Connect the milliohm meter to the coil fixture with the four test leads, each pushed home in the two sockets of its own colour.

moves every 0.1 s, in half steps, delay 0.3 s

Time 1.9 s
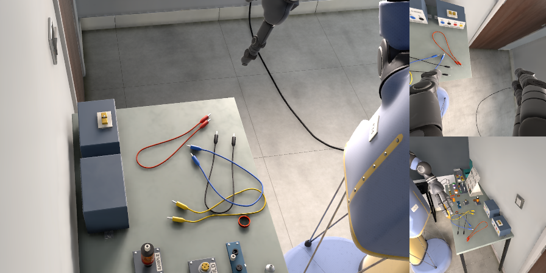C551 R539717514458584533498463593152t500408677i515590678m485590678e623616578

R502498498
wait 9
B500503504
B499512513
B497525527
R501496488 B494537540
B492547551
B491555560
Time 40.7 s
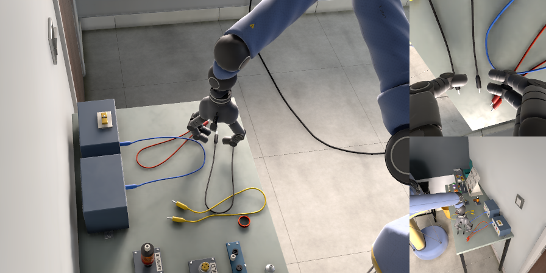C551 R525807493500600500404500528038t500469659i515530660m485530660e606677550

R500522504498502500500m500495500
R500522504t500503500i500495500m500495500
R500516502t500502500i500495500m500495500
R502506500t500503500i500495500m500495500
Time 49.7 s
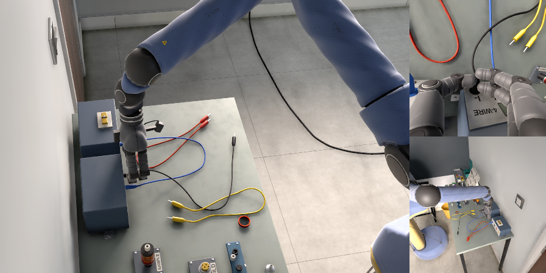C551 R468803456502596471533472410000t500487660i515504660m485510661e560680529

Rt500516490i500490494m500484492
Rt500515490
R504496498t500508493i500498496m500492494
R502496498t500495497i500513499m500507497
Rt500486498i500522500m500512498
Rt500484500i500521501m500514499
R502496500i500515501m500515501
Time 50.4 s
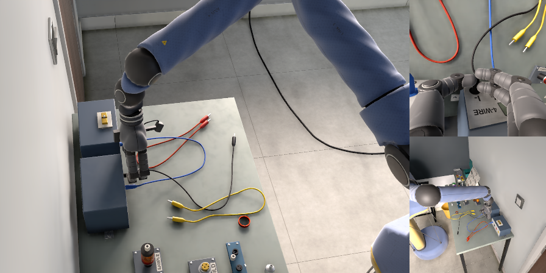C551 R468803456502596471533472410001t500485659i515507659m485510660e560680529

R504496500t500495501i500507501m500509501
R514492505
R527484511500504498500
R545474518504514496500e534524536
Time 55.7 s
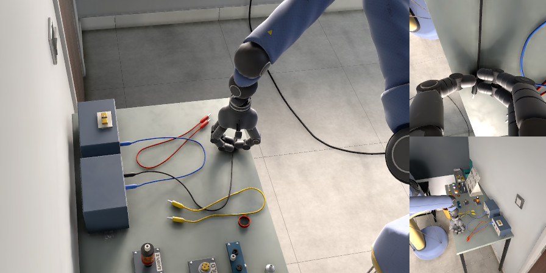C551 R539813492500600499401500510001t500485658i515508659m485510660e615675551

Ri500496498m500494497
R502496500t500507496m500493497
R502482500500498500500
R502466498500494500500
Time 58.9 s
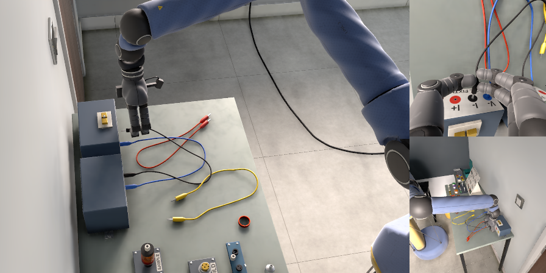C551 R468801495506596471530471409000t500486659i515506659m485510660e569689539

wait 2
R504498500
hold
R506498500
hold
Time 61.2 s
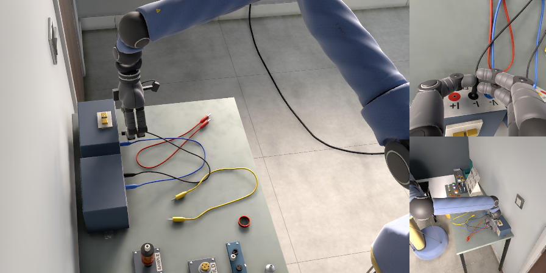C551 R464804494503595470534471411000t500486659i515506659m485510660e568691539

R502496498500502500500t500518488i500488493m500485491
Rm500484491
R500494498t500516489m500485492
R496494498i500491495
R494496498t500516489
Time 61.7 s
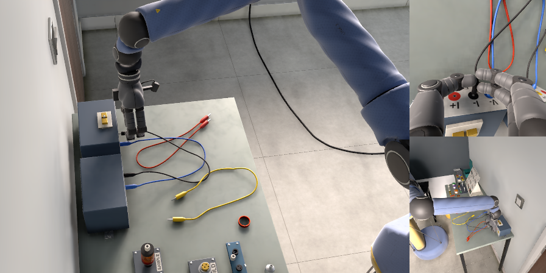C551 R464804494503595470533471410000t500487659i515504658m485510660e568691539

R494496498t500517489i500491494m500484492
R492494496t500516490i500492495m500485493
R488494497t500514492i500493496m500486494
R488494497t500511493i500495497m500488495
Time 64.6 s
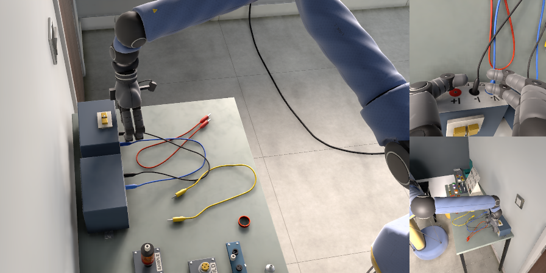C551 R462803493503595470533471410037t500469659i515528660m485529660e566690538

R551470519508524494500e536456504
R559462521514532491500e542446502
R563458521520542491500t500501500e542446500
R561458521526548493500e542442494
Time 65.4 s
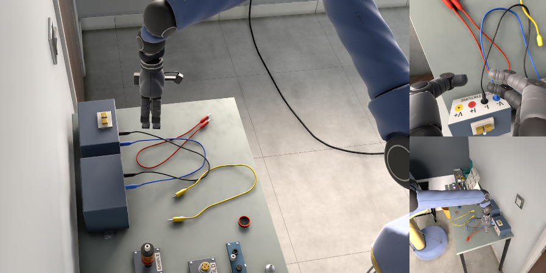C551 R481792502499599488489488401038t500469658i515529660m485529660e584674541

R557480521510560505500
R557488525504562504500
R557492525500564502500
R557496525496564500500
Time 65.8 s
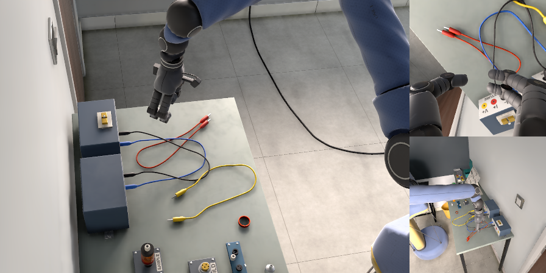C551 R492786506493600503451499413038t500469658i515529660m485529660e596669543

R557498527496562498500
R558502531494562496500
R558508533494562492500
R554524531494562492500
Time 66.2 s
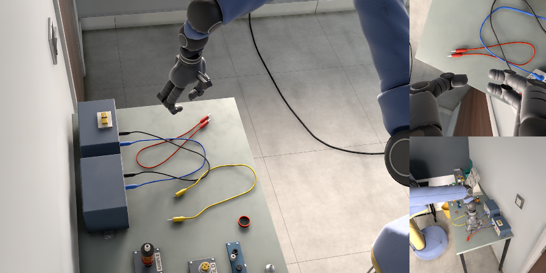C551 R504786512493600504417497445038t500469658i515529660m485529660e607669547

R544546528494560492500
R533562520496554494500
R521568513500544496500
R512560507500530500500
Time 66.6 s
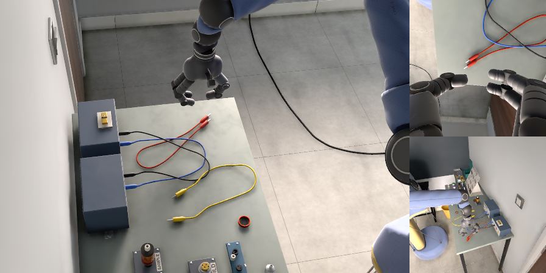C551 R515792519499600501401499487038t500469658i515529660m485529660e615672550

R506544502500518500500
R504524498
R502510498
R502502500
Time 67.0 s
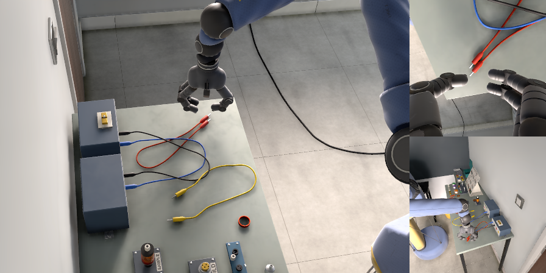C551 R517805521501600499401501511038t500469658i515529660m485529660e613678552

hold
hold
hold
R502496498
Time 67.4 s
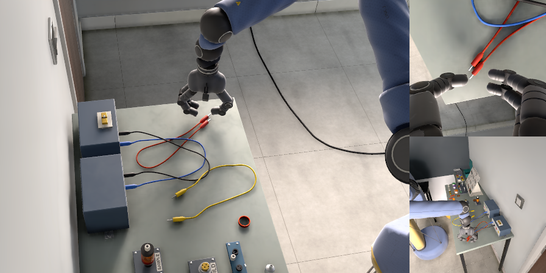C551 R517807521501600500401501512038t500469658i515529660m485529660e613679552

hold
R500496498
R500496498
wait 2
R502508498500502502500
R502518498
R504522498
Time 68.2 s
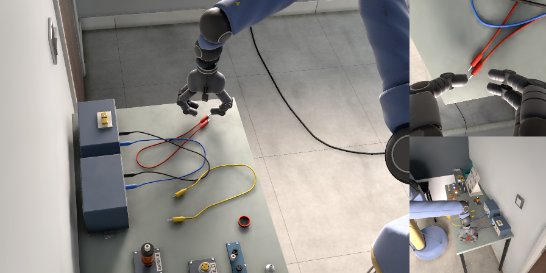C551 R517807521501600500401501512038t500469658i515529660m485529660e612679552

R502520500
R500512498
R500504500
R496498504
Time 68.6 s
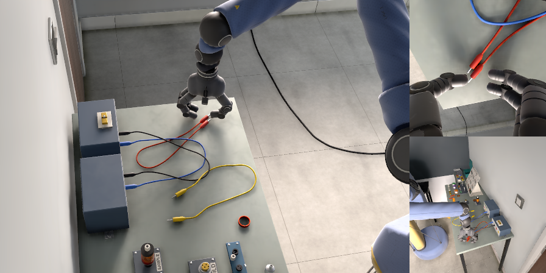C551 R517812521500600500401500513038t500469658i515529660m485529660e611681553

R488496509
R479498515
R469498522502500500500
R461498524
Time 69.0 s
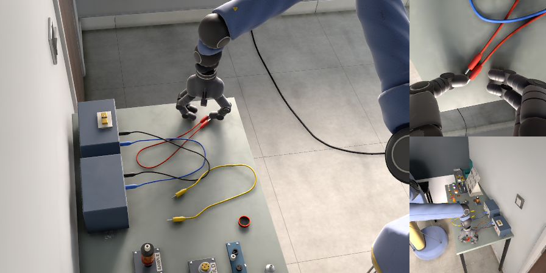C551 R515812522500600500401500513037t500469658i515529660m485529660e610681553

R457498522
R457496518i500501500
R459496514
R468496510
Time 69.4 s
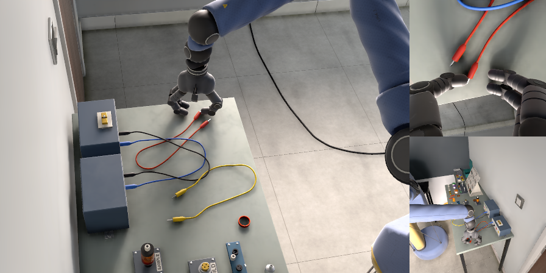C551 R507812527500600500401500513037t500469658i515529660m485529660e605685553

R482494505
R496490492500504502500
R507484482500506502500
R516480469500510500500
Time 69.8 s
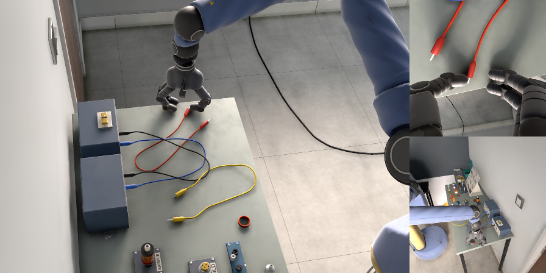C551 R500812529500600500401500513038t500469658i515529660m485529660e600688553

R520480461500514500500
R518486463500512500500
R515490473500508500500
R509494484500506500500
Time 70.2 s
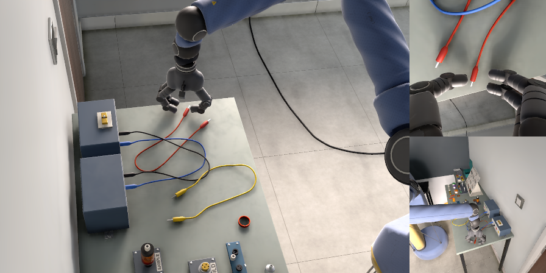C551 R502809523500600500402500520038t500469658i515530660m485529660e601687553

hold
hold
hold
hold
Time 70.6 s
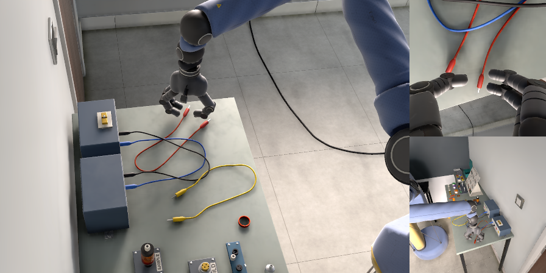C551 R504808520500600500403500524038t500469658i515530660m485529660e602687553

R496504498498510500500t500504500i500496500m500496500
R488510499498520500500t500505500i500495500m500495500
R488516501498518500500m500495500
R494516500500512500500t500503500i500495500m500495500
R500510500500506500500t500502500i500495500m500495500
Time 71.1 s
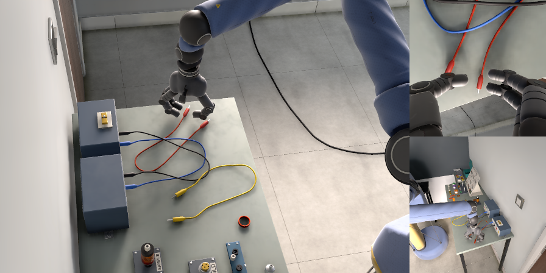C551 R503810520500600499405500531032t500472658i515527660m485527660e601689553

R502502500t500502500i500495500m500495500
Rt500503500i500495500m500495500
Rt500504500i500495500m500495500
Rt500504500i500495500m500495500
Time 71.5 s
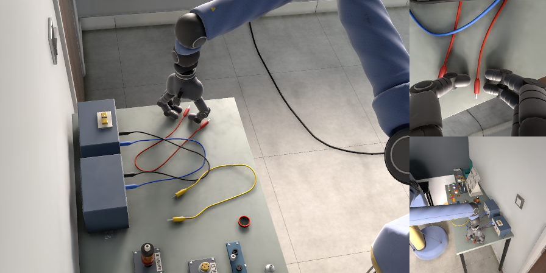C551 R502813520500600499407500537023t500475658i515521660m485521660e599691554

Rt500504500i500495500m500496500
Rt500504500i500495500m500496500
Rt500504500i500495500m500496500
Rt500504500i500495500m500496500
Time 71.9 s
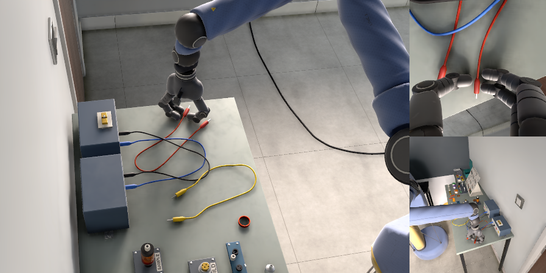C551 R501813520500600499407500536014t500479659i515516660m485515660e599691554

Rt500504500i500495500m500496500
R502498498t500499500i500495500m500500501
Rt500499500i500495500
Ri500495500m500501500
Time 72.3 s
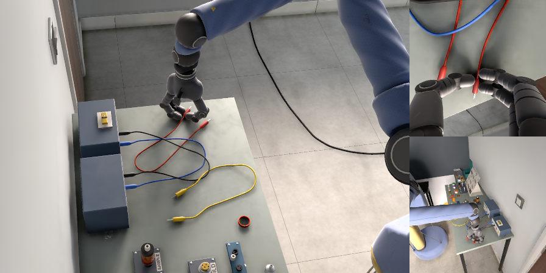C551 R502813520500600499407500536005t500483659i515510660m485512660e599691554

Ri500495500
Rt500503499i500499499m500498499
Rt500506497i500498497m500495498
Rt500509496i500496496m500493497
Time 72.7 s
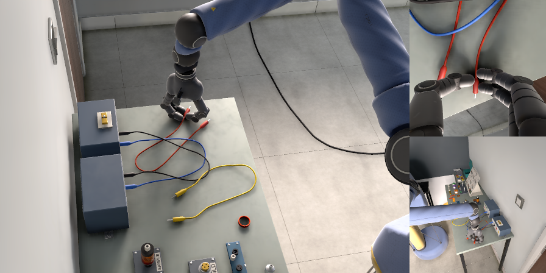C551 R501812520500600499407500536004t500482659i515506660m485512660e599691554

Ri500495497
hold
hold
Rt500507497
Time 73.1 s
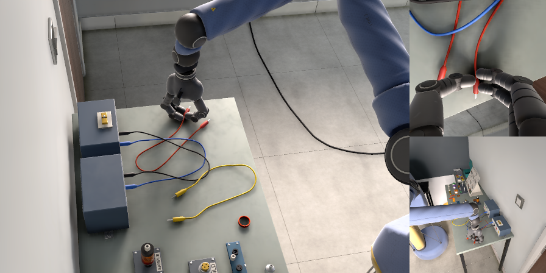C551 R501813520500600499407500536001t500485658i515505659m485511659e599691554

hold
hold
R502488500500498500500
R502474500500496500500
R504452498500482500500t500505498i500496498m500494498e506474494
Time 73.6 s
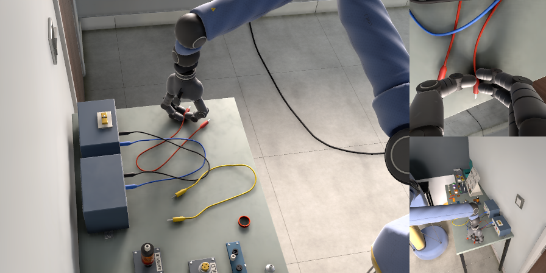C551 R501813520500600499407500536001t500485658i515506660m485511660e599691554

R506432494500466502500t500503499i500497499m500495499e509438480
R502422492500450502500m500495498e505426472
R497424486500440500500i500497499e499440474
R485438483502434502500
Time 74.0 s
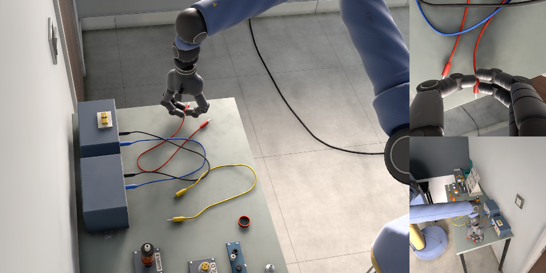C551 R502804520500600499403500524001t500485659i515506660m485512661e601684552

R475456477502432504500
R467470474504432504500
R464482472504434504500
R462490472502434502500
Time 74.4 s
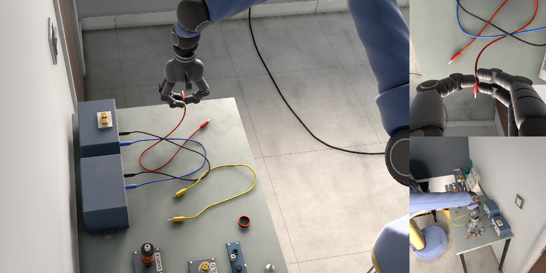C551 R498791516498600501403499477001t500485659i515506661m485512661e600674547

R463494474498432500500e459496482
R461496476492432498500e459500482
R461500478486434499500e459510486
R459506480480438499500e460520492
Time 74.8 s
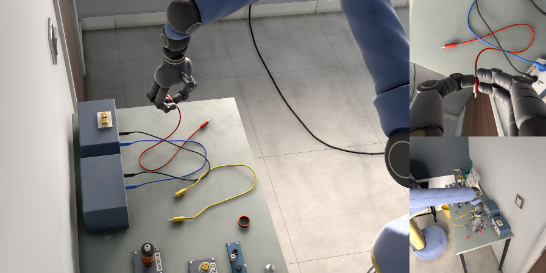C551 R490789511497600501425499434001t500485659i515506661m485512661e592671543

R461514484476440499500
R461526488474440501500
R462538492472442503500
R456538494476446507500
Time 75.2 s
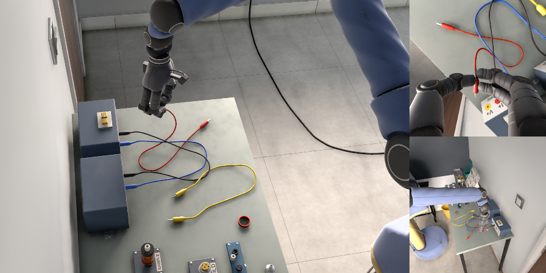C551 R481791506501599487463489408001t500485659i515506661m485512661e584673540

R452534497483454511500
R458524496489468511500
R468516496494482506500
R482508497500492504500
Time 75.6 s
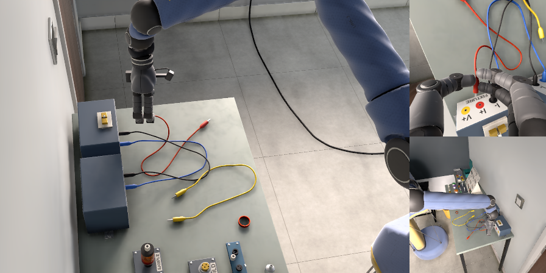C551 R471800504506596473501473404001t500485659i515506661m485512661e573679537

R492502496
R498496498
hold
hold
